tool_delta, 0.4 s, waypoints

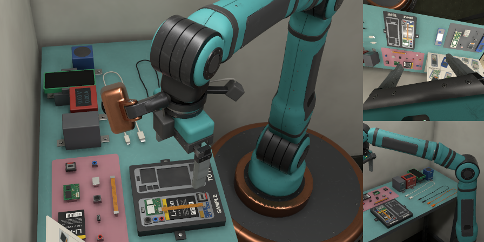R 28 659 577, 0 100 0, 52 0 -85, 110. Camera 1806, 3 70 71, 100 -5 0

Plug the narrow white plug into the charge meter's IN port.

R503481508500497493482
